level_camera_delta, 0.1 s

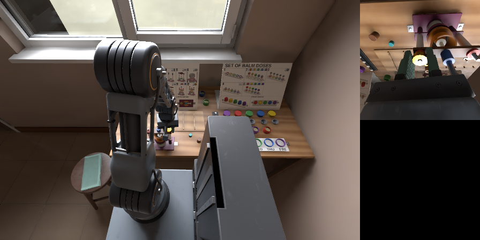R -57 654 412, 0 100 0, -99 0 -14, 27. Base. Head -89 54. Camera 1547, 0 81 58, 100 0 0

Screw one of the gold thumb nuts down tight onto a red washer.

R500500500500498500515 B500500500
